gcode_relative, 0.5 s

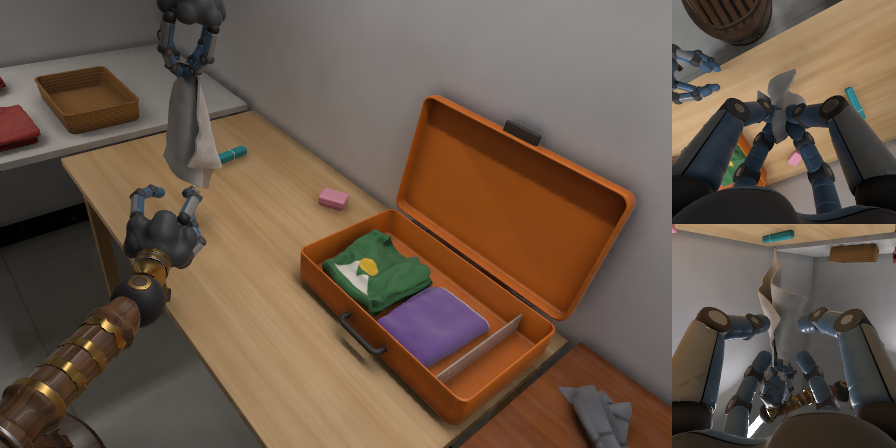R 551 -28 215, 56 82 -9, -55 45 70, 55, tips 0 -37 179, 37 0 179, 0 37 179, -37 0 179. L 667 137 420, -22 10 -97, -34 92 17, 5, tips 0 13 174, 12 -2 174, 2 -12 174, -10 3 173. Base. Camera 248 -861 850, 52 59 -61, 79 -61 8

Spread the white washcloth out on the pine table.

T1 G91 G1 X0.0 Y0.0 Z0.0 A0.0 B0.0 C0.0 S54.8
T2 G91 G1 X-0.4 Y-1.9 Z0.9 A0.3 B0.1 C18.7 S0.0
